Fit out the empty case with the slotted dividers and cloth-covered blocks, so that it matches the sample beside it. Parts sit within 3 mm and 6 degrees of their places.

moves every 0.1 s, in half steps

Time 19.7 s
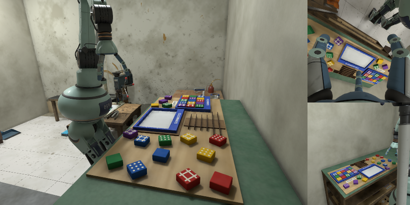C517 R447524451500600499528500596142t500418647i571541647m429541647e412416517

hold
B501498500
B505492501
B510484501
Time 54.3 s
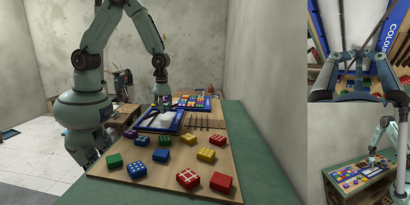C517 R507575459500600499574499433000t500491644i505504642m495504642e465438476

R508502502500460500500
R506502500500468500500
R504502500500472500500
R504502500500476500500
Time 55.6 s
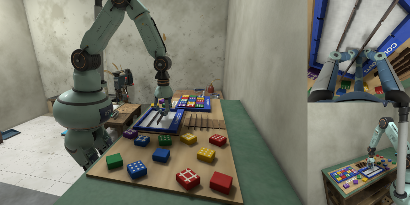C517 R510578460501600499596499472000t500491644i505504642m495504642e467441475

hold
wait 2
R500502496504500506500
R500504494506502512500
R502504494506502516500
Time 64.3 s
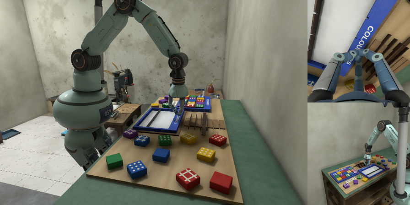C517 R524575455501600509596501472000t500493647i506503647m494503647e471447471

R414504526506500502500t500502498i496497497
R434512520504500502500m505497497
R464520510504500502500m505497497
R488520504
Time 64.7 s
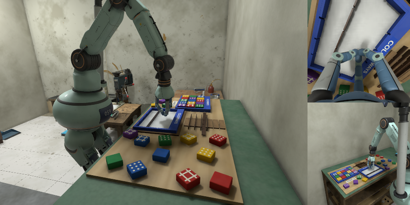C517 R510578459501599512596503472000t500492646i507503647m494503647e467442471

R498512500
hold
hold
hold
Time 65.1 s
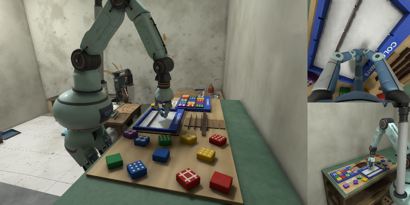C517 R510579459500599513596503472000t500492646i507503647m494503647e468443470

hold
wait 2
R508488492498486500500t500502499i497498498m503498498
R518476480498470500500t500494500i505503499m495503499
R534478464498456500500t500486500i513507500m487508500
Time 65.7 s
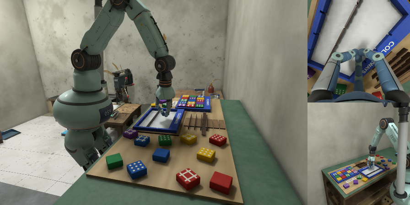C517 R511577457499599512598503483001t500490646i507503646m493503647e468443470

R548486448496444498500t500484500i515509500m485509500
R554496442496438498500
R556500438494436498500t500495500
R558500438494436496500t500499500
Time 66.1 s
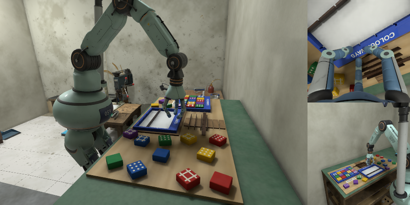C517 R523575445496600507596502527033t500475646i521512646m479512647e472449466

R556500440496438496500
R556500438496438496500i499500500
R556502440496438496500t500501500m501500500
R556502438496436494500
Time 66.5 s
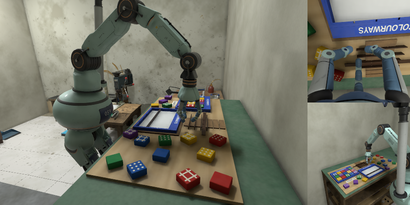C517 R535575431496600502573501568034t500475647i522512646m478512647e477459461

R554502438498438494500
R550504442498442494500
R546508450498448494500
R530514468498464496500
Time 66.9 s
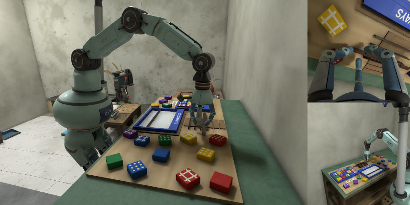C517 R547576419499600500537500593032t500476646i521512646m479512647e481471456

R514520484500480498500
R506514494500492498500
R502508500
hold
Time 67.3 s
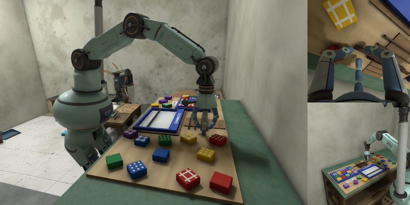C517 R549579417500600500528500596032t500476646i521512646m479512647e482475455

hold
hold
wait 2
R498506496
R496512494
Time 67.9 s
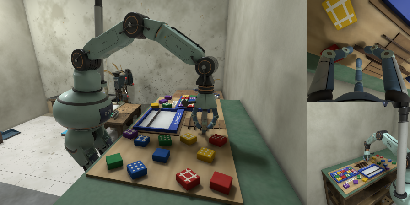C517 R549579417500600500528500596032t500476646i521512646m479512647e482475454

R498516494
R500518498
R500518500
R500516502
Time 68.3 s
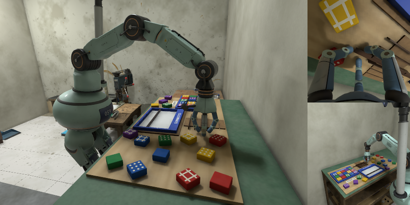C517 R548582416500600500528500596032t500476646i521512646m479512647e483477454

R500510500
hold
hold
hold
Rt500512500i490494500m510494500
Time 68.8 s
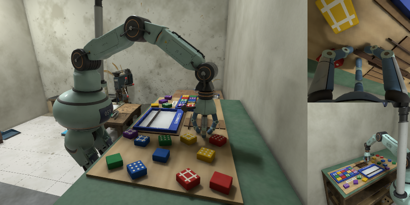C517 R548584416500600500528500596032t500476646i521512646m479512647e483478453

hold
Rt500506500i494497500m506497500
Rt500504498i494497497m507496497
Rt500507496i489494494m512493493
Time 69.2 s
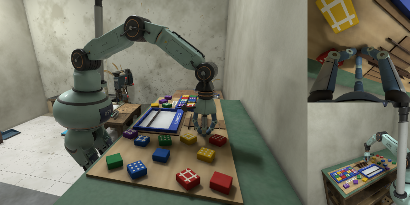C517 R548584416500600500528500596016t500485647i514508647m485508647e483478454

Rt500510495i486492492m515491491
Rm512494494
Rm512495494
hold
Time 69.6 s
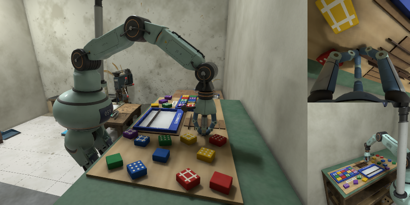C517 R548584416500600500528500596005t500493642i512503645m488503645e483478453

Rm512497494
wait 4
R500498500
R500496500
R500494500
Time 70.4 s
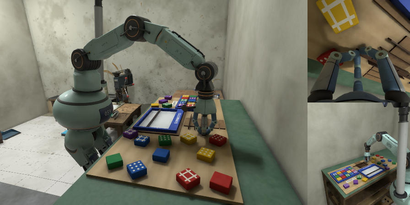C517 R548583416500600500528500596004t500494642i512502645m488502645e483478454

R500492500
R500488500
R500486500
R500484500
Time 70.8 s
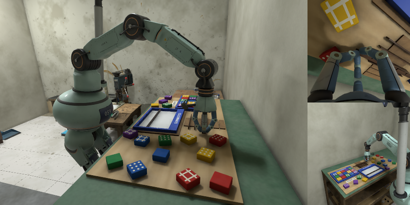C517 R548581416500600500528500596004t500494642i512502645m488502645e483476454

R500486500
R500486500
R500488500
R500490500
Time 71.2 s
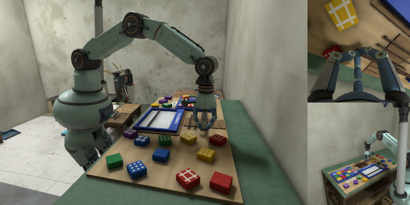C517 R548578416500600500528500596004t500494642i512502645m488502645e482474454

hold
R500498500
hold
hold
R500486500
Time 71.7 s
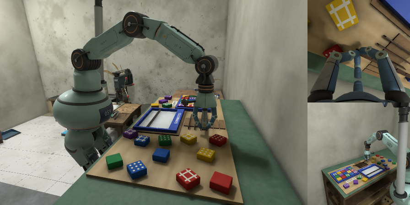C517 R548577416500600500528500596004t500494642i512502645m488502645e482474454

R498474500
R490472506500508500500
R480480516500516500500
R464486526500524500500
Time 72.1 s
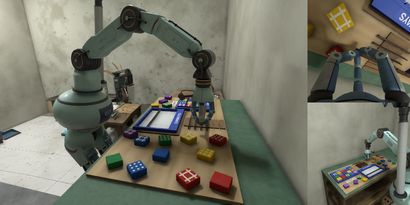C517 R545572418501600500536500593004t500494642i512502645m488502645e480468456

R450492534500530500500
R442494538500534500500
R440498540500536502500
R440500542502536502500
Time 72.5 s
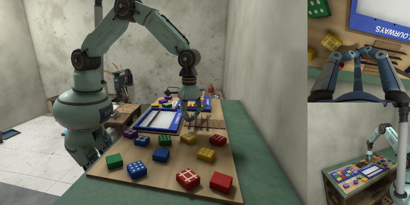C517 R532571427500600500559500581004t500494642i512502645m488502645e474456460

R440500542502536502500
R440498540500536500500
R438500542500536500500
R438500542500536502500
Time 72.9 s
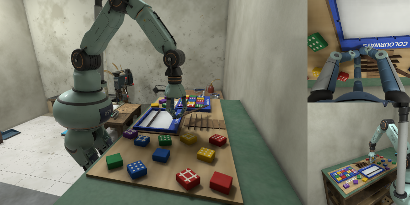C517 R519571435501600500579500562004t500494642i512502645m488502645e468446464

R438500542500536502500
R440498542500536502500
R440498542502536500500
R440500542502536500500
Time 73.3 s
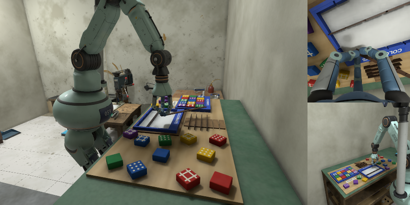C517 R505571444501600500593499537004t500494642i512502645m488502645e462439469

R438500540500536502500
R440500540500536502500
R438500542500536500500
R438500542500536500500
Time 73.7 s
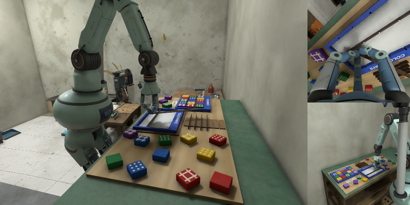C517 R492571453501600499599499511004t500494642i512502645m488502645e456433473

R438500542502536502500
R440500542502536502500
R442502540500536500500
R448510536500532500500
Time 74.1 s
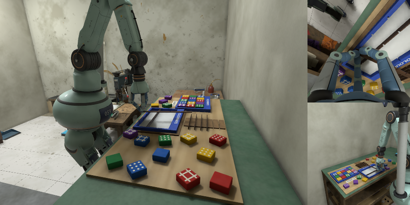C517 R480572461501600500599499486004t500494642i512502645m488502645e451429477

R460516528500526502500
R476526516500518502500
R488532508502512500500
R496530502
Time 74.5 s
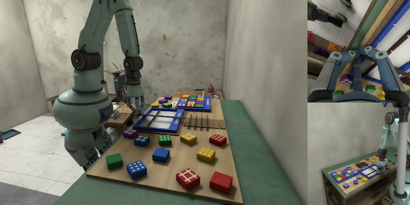C517 R474578465500600500596500471004t500494642i512502645m488502645e454431476

R500524500
R500512500498500500500
R500504500
hold
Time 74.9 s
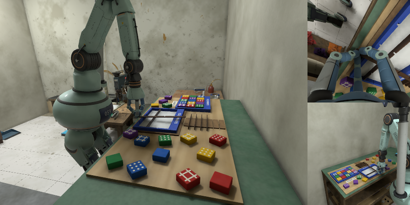C517 R474580465500600500596500471004t500494642i512502645m488502645e457433475

hold
hold
hold
Rt500501500i489497495m511498495
Rt500494502i496501498m504502498
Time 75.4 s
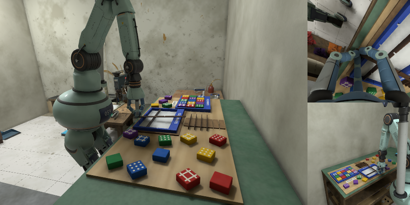C517 R474580465500600500596500471004t500494642i512502645m488502645e457433475

Rt500484504i506507501m493508501
Rt500480504i512511502m488511502
Rt500484502i513511502m487510502
Ri508507501
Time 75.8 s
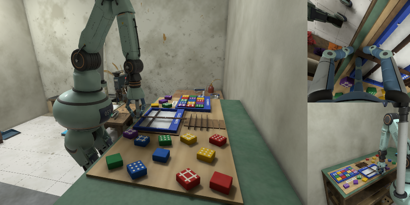C517 R474580465500600500596500471032t500475647i521511646m479512646e457433475

Rt500497500i503503500m496503500
Rm499501500
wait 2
R500498500
hold
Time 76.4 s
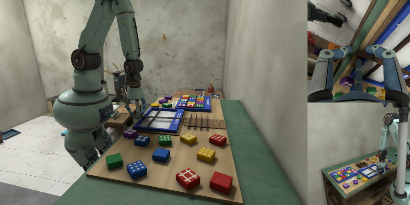C517 R474580465500600500596500471040t500472647i524514647m475514647e457433475

R500498500
R500498500
R500492500
R500482500500504500500
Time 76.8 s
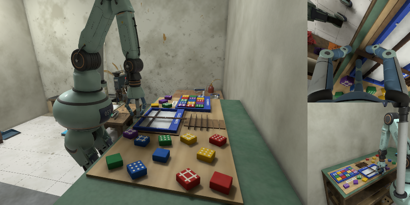C517 R474579465500600500596500470040t500472647i524514647m475514647e456432475

R502476500500510500500
R510480496500520500500
R520488494500532500500
R530492490500544500500
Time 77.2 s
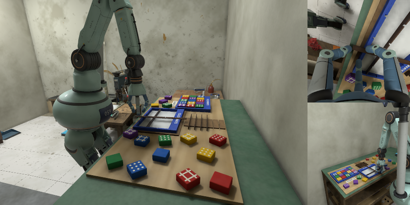C517 R477575464500600500588500453040t500472647i524514647m475514647e453430477

R536496486500554500500
R538498486500558500500
R540498486500560500500
R540500486500560500500
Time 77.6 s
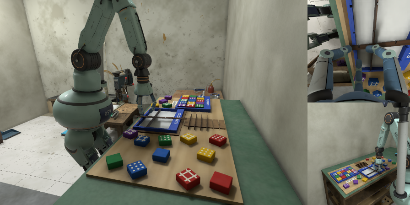C517 R485574461500600500559500419040t500472647i524514647m475514647e455431476

R540500486500560500500
R540500486500560500500
R538500486498558500500
R538502486498560498500
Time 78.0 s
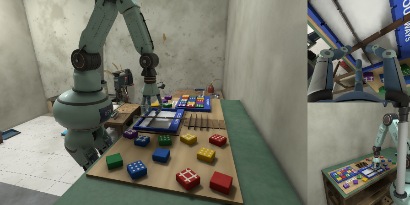C517 R494574458499600500518500402040t500472647i524514647m476514647e458434475

R540502486500560498500
R538502486500558500500
R532502488500550500500
R522506492500534500500
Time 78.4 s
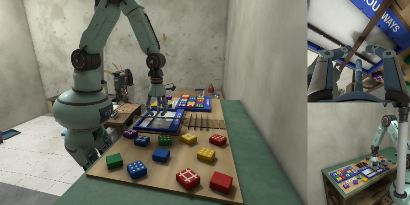C517 R502575456500600500478500402040t500472647i524514647m476514647e462437474

R512508496498520498500
R506508498
R502506500500502500500
R500502500
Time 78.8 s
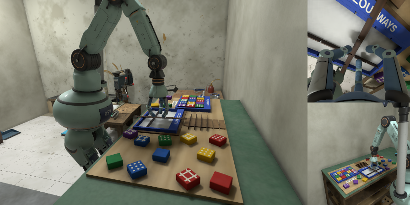C517 R503576455500600500472500404040t500472647i524514647m476514647e463438473

hold
hold
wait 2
R502504506500496500500
R506510510500494500500
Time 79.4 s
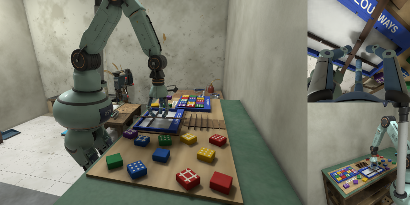C517 R503576456500600500474500404040t500472647i524514647m476514647e464438473

R504516508500494500500
R502518502498494500500
R500512502490496502500
R500504504480498506500
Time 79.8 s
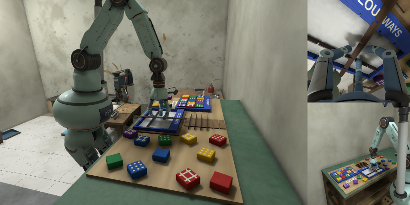C517 R503580457499600495478494403040t500472647i524514647m476514647e466440474

R500500506476498506500
R502502506474500506500
R502502506474500506500
R504502504474500506500
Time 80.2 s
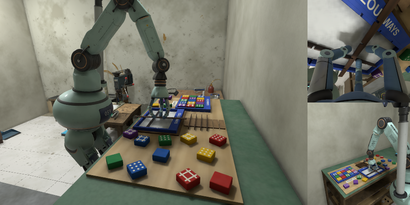C517 R504580458494597476479475405040t500472647i524514647m476514647e469441480

R502502504474500506500
R502504504476500506500
R502504504476500506500
R500504504476500506500
